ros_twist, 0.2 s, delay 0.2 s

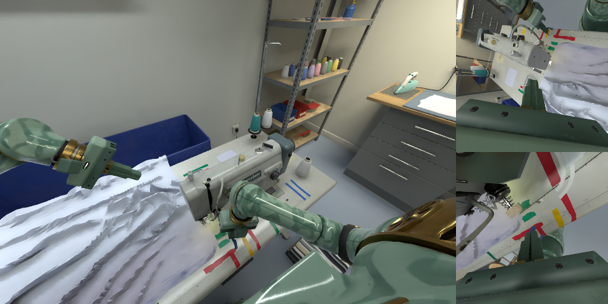R 304 -151 107, 3 18 -98, -29 -94 -18, 1. L 489 54 337, -10 -67 -73, -21 74 -64, 0. Base. Head -28 42. Camera 123 -39 673, 66 -35 -67, -47 -88 0

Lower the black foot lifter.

right_twist: {linear: {x: 0.082, y: 0.190, z: -0.028}, angular: {x: -0.48, y: -0.85, z: 0.05}}
right_gripper: {position: 0.000}
left_twist: {linear: {x: -0.013, y: 0.002, z: -0.148}, angular: {x: -0.14, y: 1.10, z: 1.20}}
left_gripper: {position: 0.000}
cmd_vel: {linear: {x: 0.000, y: 0.000}, angular: {z: 0.00}}
head: {pan: 0.00, tilt: 0.00}
